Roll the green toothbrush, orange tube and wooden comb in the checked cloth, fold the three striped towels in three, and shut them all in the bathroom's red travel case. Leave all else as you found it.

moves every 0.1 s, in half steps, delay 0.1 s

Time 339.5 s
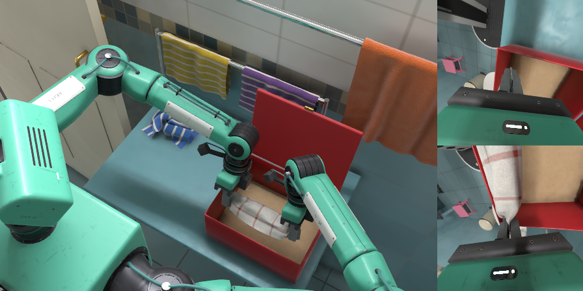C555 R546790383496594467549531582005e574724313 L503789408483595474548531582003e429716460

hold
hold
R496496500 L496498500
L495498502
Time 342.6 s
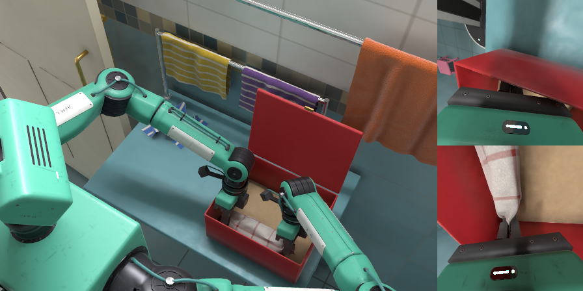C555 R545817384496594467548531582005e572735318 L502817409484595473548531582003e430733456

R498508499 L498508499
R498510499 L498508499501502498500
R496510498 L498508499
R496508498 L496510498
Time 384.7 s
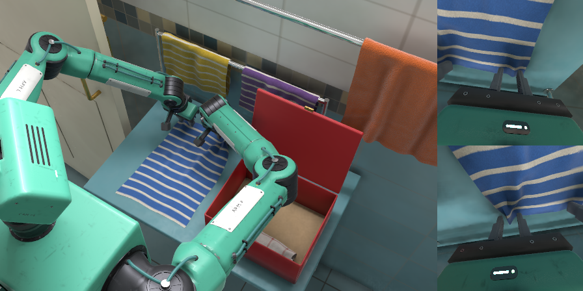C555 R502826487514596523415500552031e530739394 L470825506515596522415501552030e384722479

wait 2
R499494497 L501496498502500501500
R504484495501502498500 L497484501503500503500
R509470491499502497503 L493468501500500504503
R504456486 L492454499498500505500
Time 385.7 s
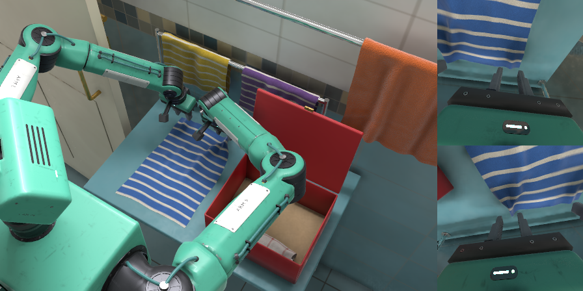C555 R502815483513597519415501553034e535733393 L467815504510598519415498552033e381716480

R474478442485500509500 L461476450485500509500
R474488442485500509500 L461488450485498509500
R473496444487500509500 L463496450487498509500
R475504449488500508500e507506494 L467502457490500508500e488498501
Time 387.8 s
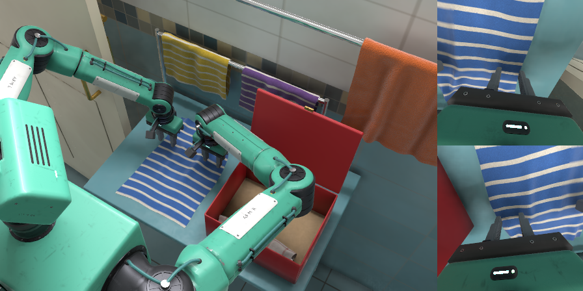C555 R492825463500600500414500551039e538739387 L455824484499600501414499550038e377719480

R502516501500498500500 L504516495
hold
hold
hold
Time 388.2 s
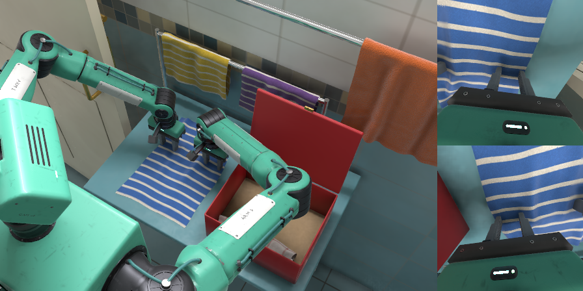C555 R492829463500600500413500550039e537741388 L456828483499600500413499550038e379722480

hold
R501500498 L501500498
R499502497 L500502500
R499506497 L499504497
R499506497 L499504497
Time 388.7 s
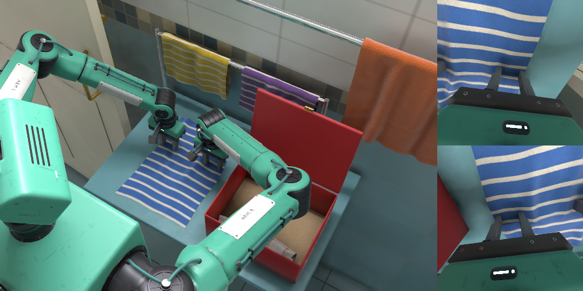C555 R492830463500600500413500550039e537741388 L456829484499600501413499550038e379722480

R501504498 L499506497
R501506498 L499506497
hold
hold
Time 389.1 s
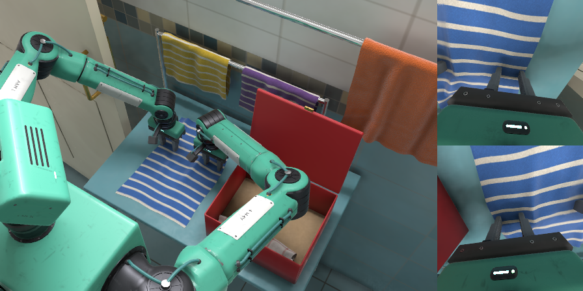C555 R492830463500600500413500550039e537742388 L456829483500600501413499550038e379723480

R499506497499500502496 L499508497500498500496
R498506499 L502506496
R496504500502500501494 L502506496499500502494
R496504500 L502506495
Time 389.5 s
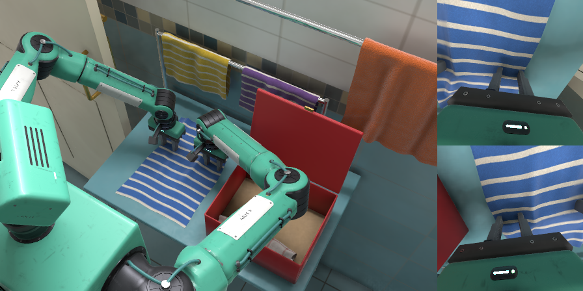C555 R492830463500600500413500550029e536742388 L456829483500600501413500549029e379723480

R496504500499500502496 L502506495500500500495
R496504500499500502500
R493504501502500501493 L502506496500500500495
L502504495
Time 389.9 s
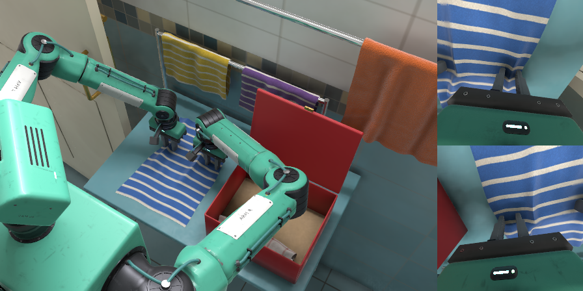C555 R492830464500600500413500550019e536742388 L457829483500600501413500549019e379723479

R494504499499500502495 L502506495500500500494
L502506495
R493504501500500500493 L504506495497500501494
R493504501502500501493 L505506494497500501494
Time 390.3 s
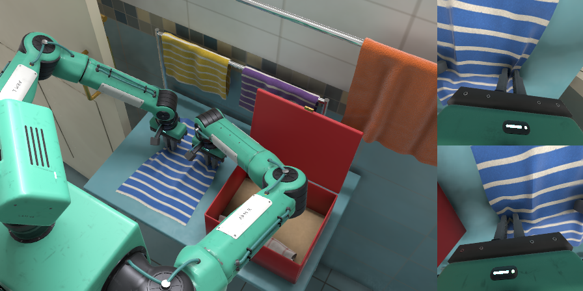C555 R491830464500600500413500550005e535742389 L457829483500600501413500549005e380723479

R493504501502500501495 L505506494500500500495
hold
hold
R499506497
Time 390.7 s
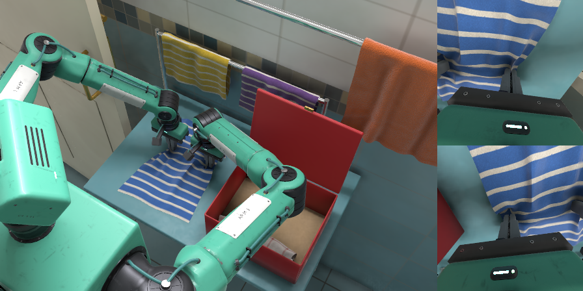C555 R490830465500600501414500550002e535742389 L458829482500600501413500549002e381724479

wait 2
R502494496 L497492497
R502478496499498502500 L497480497
R501460494 L496462498
R499446493498500499500 L497448497498502499500
R499442493 L497442497
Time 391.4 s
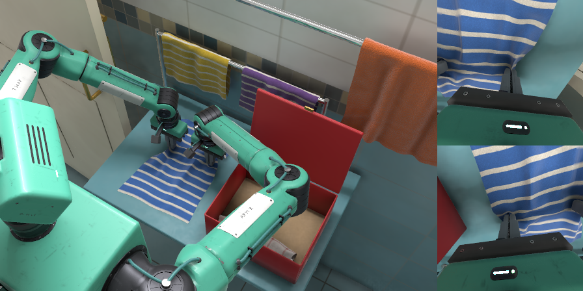C555 R490826464499600500413499549002e537740389 L458825482500600500413500549002e379721480

R499442493 L495446496e490468502
R500446491 L495446496
R498446490 L496446494
R496446489 L494446493500502500500
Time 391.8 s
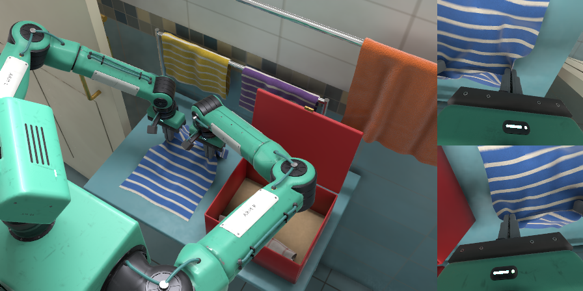C555 R490814463500600500413500550002e540733388 L457813482500600500413501550002e375714480

R494444489500502500500 L493444492
R494444489 L493444490e494470499
R495444487 L493444490501502503500
R495446487 L494446489
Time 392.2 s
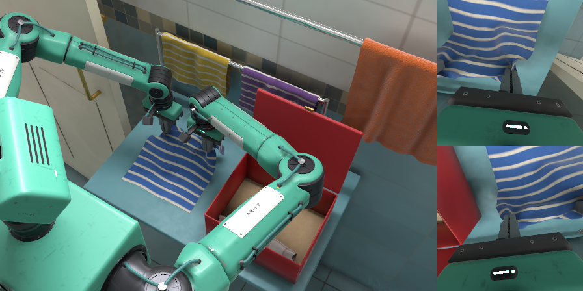C555 R489802461500600500414500550002e542727387 L456801480501600500414501551002e371707480

R497446488 L496444489
R497446488 L496446489
R497444488 L496446489
R497446488 L496444489e491472496
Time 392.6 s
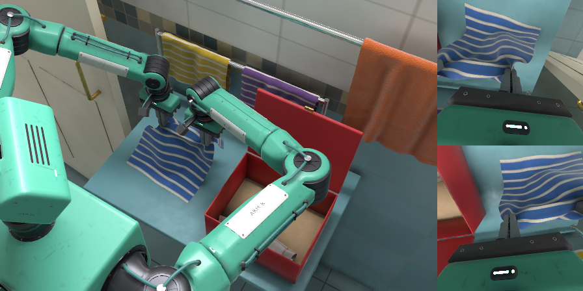C555 R488791459499600500414500551002e545721386 L455790478500600500414500552002e368701480

R496444489 L494444489e494470495
R497446488 L496446489e491476496
R497444488 L496446489e491476496
R497446488 L497446488e494476495
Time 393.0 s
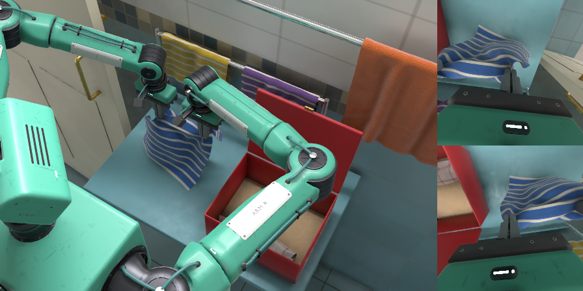C555 R487779457499600500414500550002e546715385 L454778476500600500414500552002e366695479

R498446486 L497444488500500500500e494476495
R498446486 L497444488e494478495
R497446488 L497446488e494478495
R497452488 L497452488e496480494
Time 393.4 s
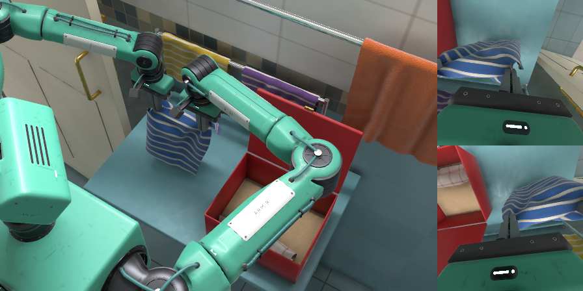C555 R487767455499600500414500551002e547709383 L453766474500600500414500551002e363689478

R499458488 L497458488
R500468491 L498468490
R499476493 L499478493
L500488496
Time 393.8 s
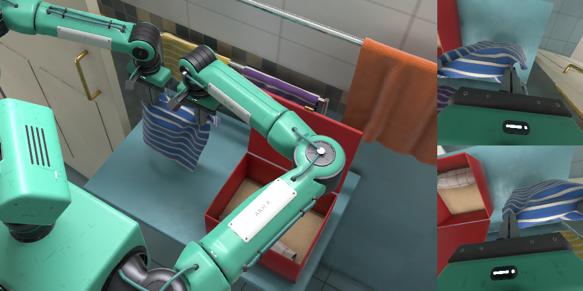C555 R486758453499600500414500551002e548705383 L452758472500600500414500552002e361685476

hold
R501498498
hold
hold
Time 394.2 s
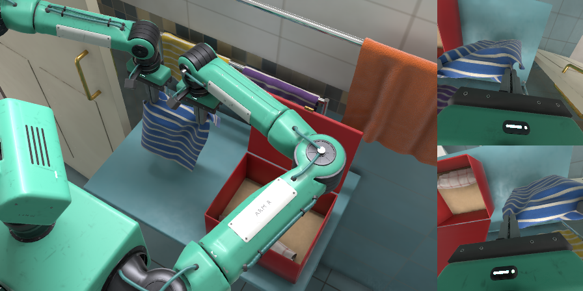C555 R486757453499600499414500551002e548704382 L452756472500600500414500551002e361684476

hold
hold
hold
hold
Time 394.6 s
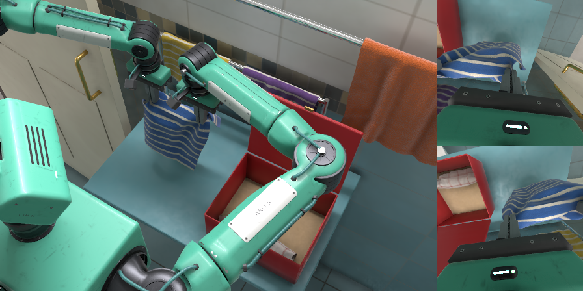C555 R486757453499600500414500551002e548704382 L452756472500600500414500552002e361684476

hold
hold
hold
hold
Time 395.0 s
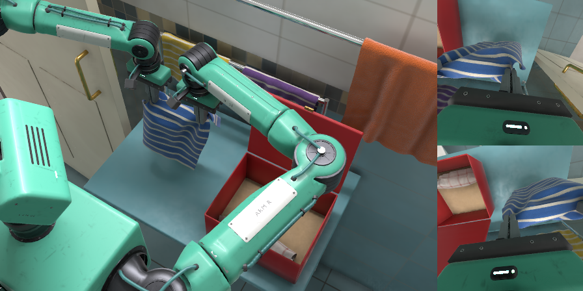C555 R486757453499600500414500551002e548704382 L452756472500600500414500552002e361684476

hold
hold
hold
hold
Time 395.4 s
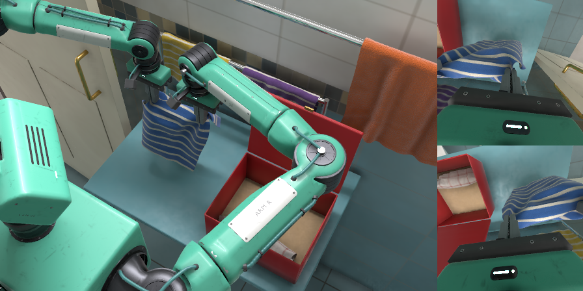C555 R486757453499600500414500551002e548704382 L452756472500600500414500552002e361684476

hold
hold
hold
hold
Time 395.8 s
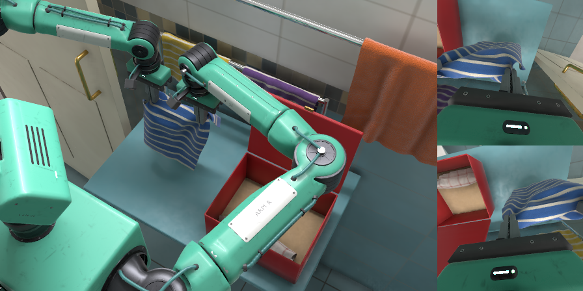C555 R486757453499600499414500551002e548704382 L452756472500600500414500552002e361684476

hold
hold
hold
hold
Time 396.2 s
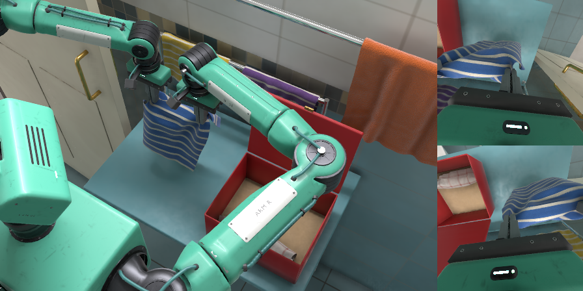C555 R486757453499600500414500551002e548704382 L452756472500600500414500552002e361684476

hold
hold
hold
hold
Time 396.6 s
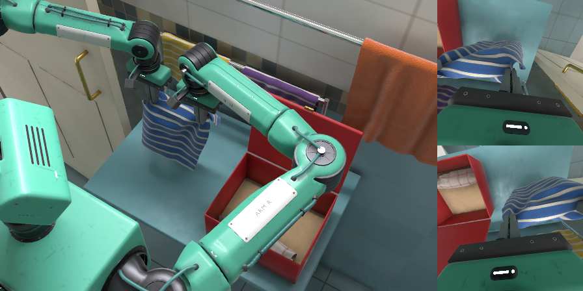C555 R486757453499600500414500551002e548704382 L452756472500600500414500551002e361684476

hold
hold
hold
hold
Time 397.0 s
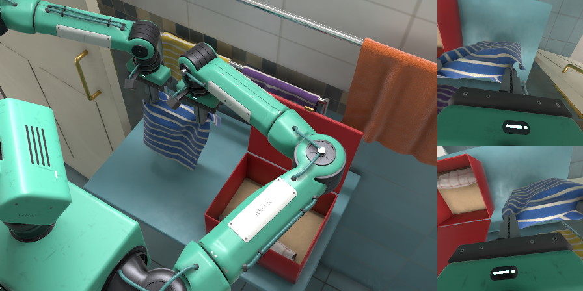C555 R486757453499600500414500551002e548704382 L452756472500600500414500551002e361684476

hold
hold
hold
hold
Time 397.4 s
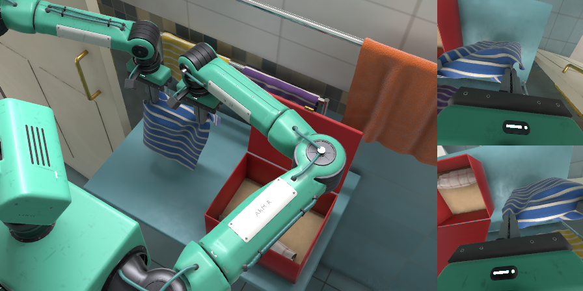C555 R486757453499600500414500551002e548704382 L452756472500600500414500552002e361684476

hold
hold
hold
R499512497 L499510497
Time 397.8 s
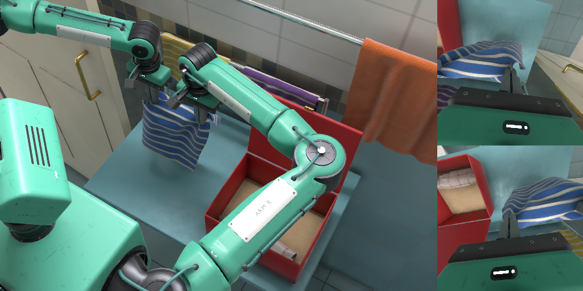C555 R486757453499600500414500551002e548704382 L452756472500600500414500552002e361684476

R499528497 L498526499
R498542499 L497542501
R498550499501502498500 L499550502
R498554499 L499552502e510522507
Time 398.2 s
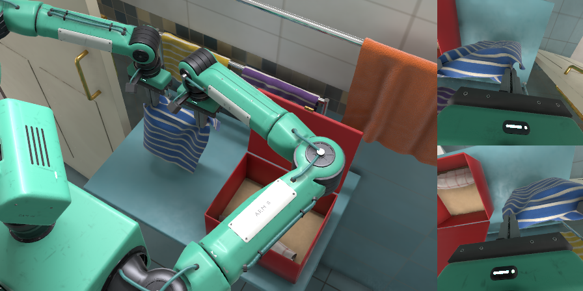C555 R486762453499600499414500551002e548707383 L452762472500600500414500552002e362687477

R499550502 L499550502501498498500e513522506
R502548505503500499500 L504546506503498499500e513522506
R506544511505500498500 L507546514503500497500e517526506
R512542521505500498500 L512544521505500498500
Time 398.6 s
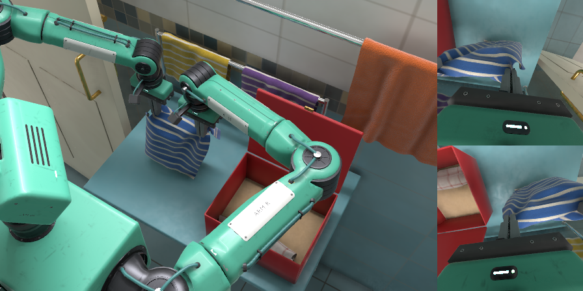C555 R486774454500600500414500551002e547712384 L453773474500600500414500551002e364692478

R518542528506500496500 L516540527506500496500
R521540531507500494500 L518540532507500494500
R520540533509500495500 L520540533509500495500
R521542531509500495500 L519542531509500495500
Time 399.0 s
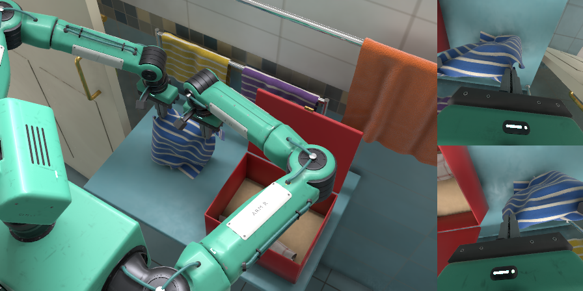C555 R489784460503600504414500551002e546717385 L456783480503600504414501551002e367697479

R520542529509500495500 L519544526509500495500
R518544528509500495500 L518544528509500495500e523522502
R518544528509500495500 L518544528510500493500
R518544523509500495500 L517542525509500495500
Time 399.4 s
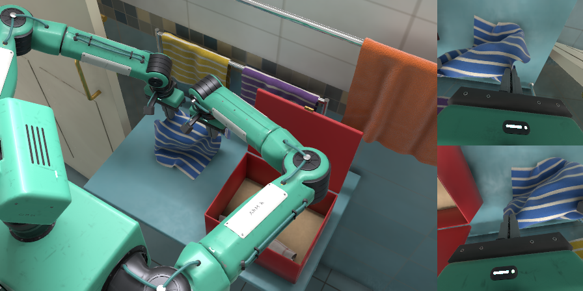C555 R494794467506599510414500551002e544722387 L460793487506599510414500551002e371702480

R512544517506500496500 L510544516506500496500
R503542503503500497500 L503542503
R493542490 L494542489
R487542476500500500500 L487540476500500500500e506522501
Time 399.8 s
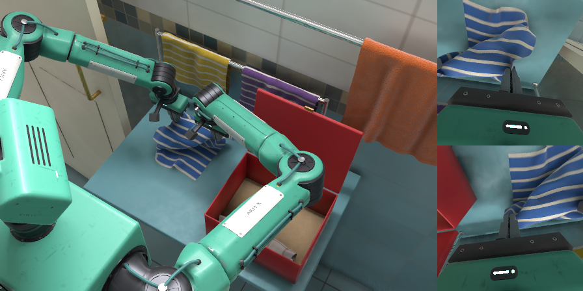C555 R496804471509599514414501551002e542727388 L463803491509599514414501551002e374708480

R481540465497500503500 L481542465497500501500e504516500
R478540461497500503500e500522496 L478540461497500503500e502520501
R480540462497502503500 L478538461496500505500e500522500
R479536464494500504500 L479536464494500504500
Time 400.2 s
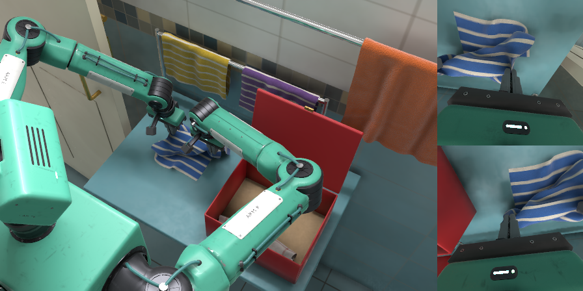C555 R493813465508599513414501551002e542732386 L459812485508599512414501551002e374712480

R479538464491500505500 L479536464494500504500
R481532469493500506500 L480532467493500506500
R483526470494500504500 L483526470493500506500
R487518476494500504500 L488518477494500504500
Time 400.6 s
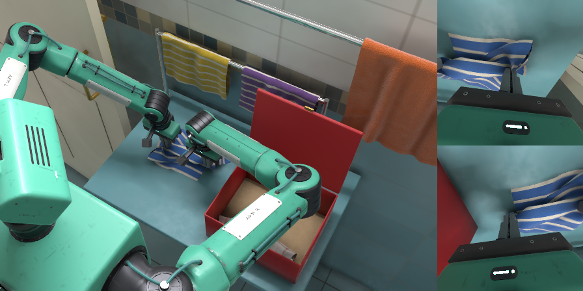C555 R488821458505600508414500551002e542736385 L455820478505600508414500551002e374717480

R490510482 L490512482
R495506491497500501500 L493506490497500501500
hold
hold
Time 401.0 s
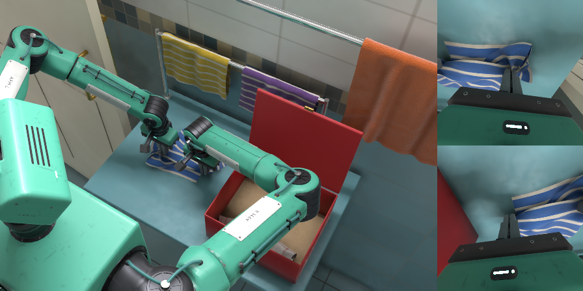C555 R486825454503600504414500551002e541738385 L453824474503600504414500551002e373719480

hold
R499498497502500501528 L501498498500500500528
hold
R501498498500500500500
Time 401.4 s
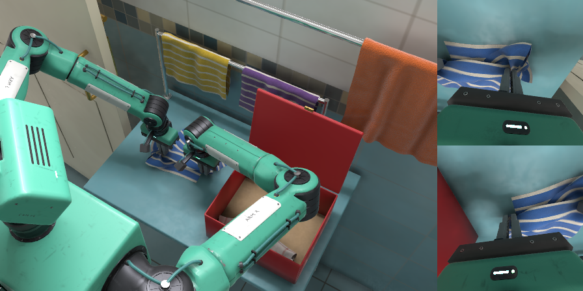C555 R486825455503600504414500551017e541739385 L453824474503600504414500551013e373719480

hold
hold
hold
R500480496 L498480499502502501500
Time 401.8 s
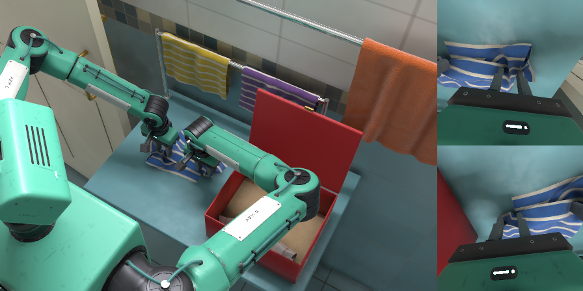C555 R486825455503600504414500551030e541739385 L453824474503600504414500551030e373719480

R502462496500500500505 L498462499502502501505
R504450500e504488500 L500450504e493470501
R508444506500500500503e509470500 L502446510500500500504e496468500
R518446519e504466506 L511446525e500472500
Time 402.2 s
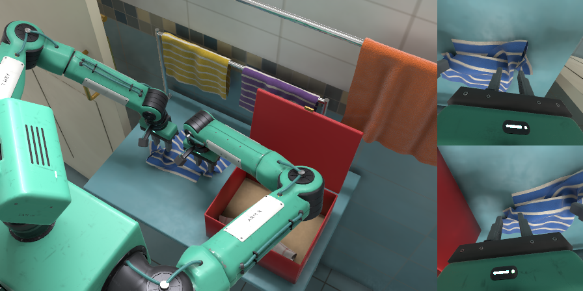C555 R487817455503600504414500551038e543736384 L453816476503600505414500551038e372715480

R528452535 L519452540
R533470543 L526468549
R535484549 L529484553
R533496543 L526498549
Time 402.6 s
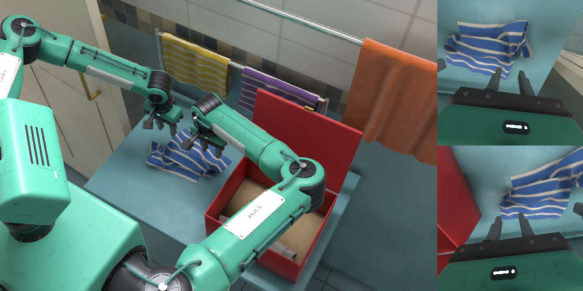C555 R493808463503600504414500551038e543730386 L457807485503600504414500551038e372710480

R528502539500500500503 L520502542500500500503
R520504529499500502500 L517504530
R515504520 L511506520499500502500e525508498
R508502510 L507504510
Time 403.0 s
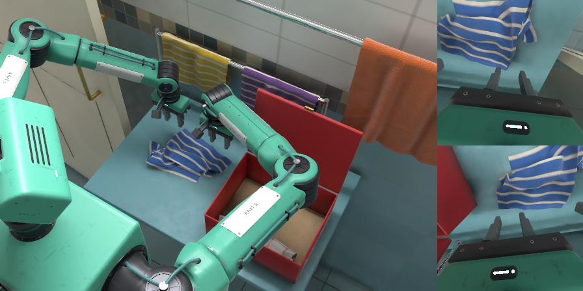C555 R498809471502600503414500551041e540730389 L461808493502600504414500551041e377713480

R502500501
hold
hold
hold
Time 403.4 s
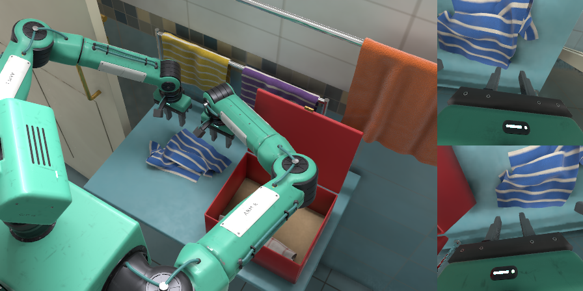C555 R499810472502600503414500551041e539731389 L462809494502600503414500552041e379713480

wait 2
R500498496498508499500 L498498499500508500500
R501498494498518499500 L497496501500518500500
R500498491499528502500 L496496500497526501500
R501500487499534502500 L496496500497534501500
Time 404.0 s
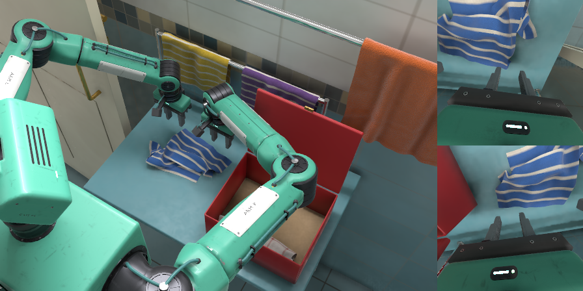C555 R499810472502600502418501557041e539731389 L462809495502600503418500557041e378713480

R501502487499536502500 L496498500497536501500
R499502488497536501500 L496498500499536502500
R499502488497536501500 L496496500499536502500e509502500
R500502489499536502500 L496496500499536502500
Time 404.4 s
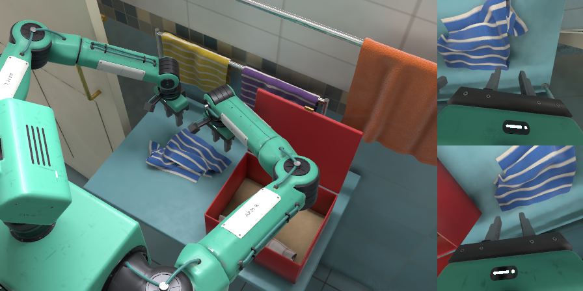C555 R499810469502600501435500576041e540732388 L461809495501600501435500576041e377714480

R500502489499536502500 L496498498497536501500
R500502489499534502500 L496498498498534499500
R500502489500534500500 L497496501500534500500
R502502490500534500500 L496498500500534500500
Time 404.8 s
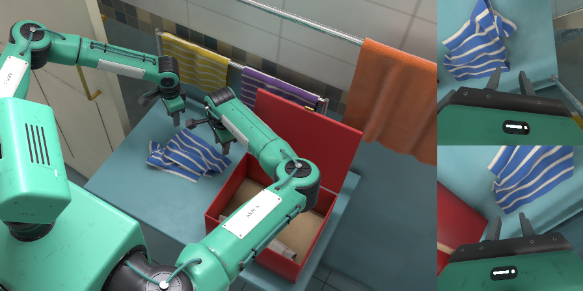C555 R499811468500600500458501591041e541733387 L460808496501600500458501591041e376714480

R502504490500534500500 L496498498500534500500e504502500
R500504491500534500500 L496498498500534500500
R500506491500534500500 L496496498500534500500
R500506489500536500500 L495498498500534500500
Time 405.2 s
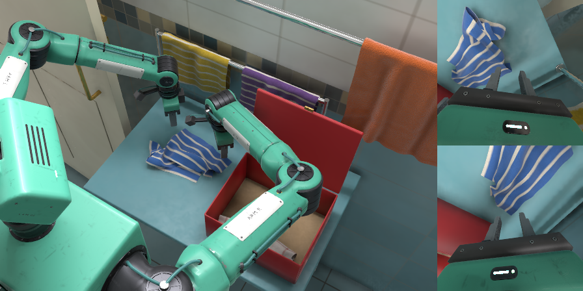C555 R500812466501600500483501599041e542734386 L459808496500600500483500599041e376714480

R500508489500536500500 L495498498500536500500
R501508492500536500500 L495498498500536500500e504500500
R501510492500536500500 L495498498500536500500
R501512492502536501500 L497498497501536498500
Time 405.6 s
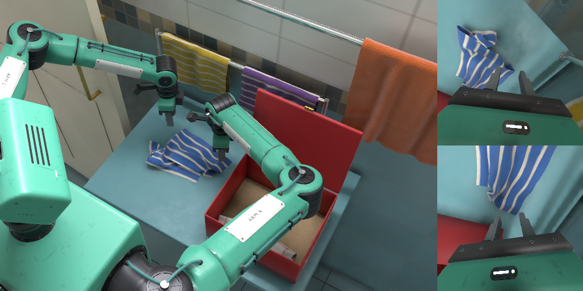C555 R500814464500600499510501599041e542736385 L458808496500600499510501599041e375715480

R501514492502536501500 L495500496501538498500
R501516492500536500500 L497498497500538500500
R501522492500536500500 L499498497502536501500
R501528494500536500500 L501500498502534501500
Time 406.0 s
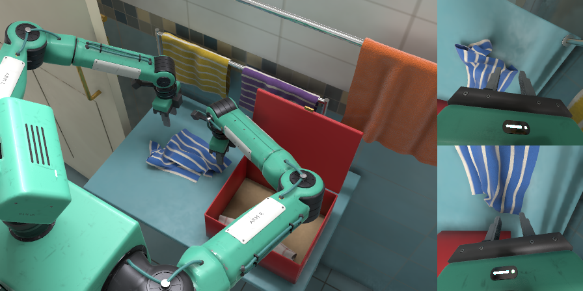C555 R500818463500600500537500593041e543738384 L457808496501600500538500593041e374715480

R502534495500532500500 L499504497500530500500e509504500
R500538496500526500500 L499506497500526500500
R500534496500520500500 L501504498500522500500
R500524496501516498500 L501504498500516500500
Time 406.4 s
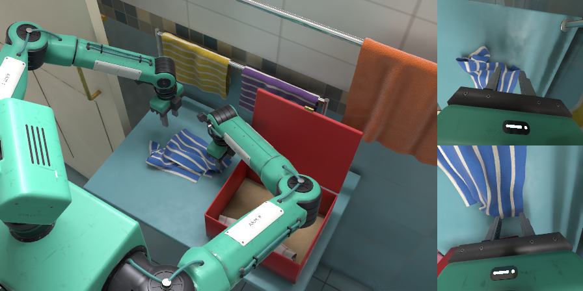C555 R500825462500600500558500581041e542743383 L457810496500600500558500581041e374715480

R500512496
L499498497
hold
hold
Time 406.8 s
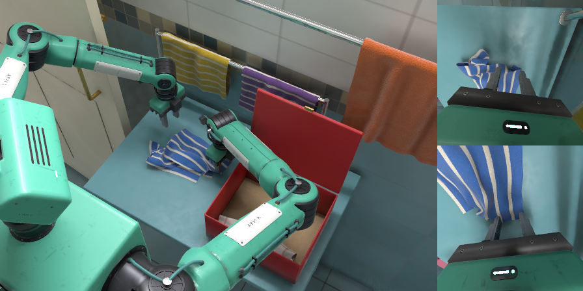C555 R500829462501600500564500577041e541745383 L457810496500600500564500577041e374716480

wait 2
R501500498
R501504498
R499506497
R499506497
R500506500500500500497
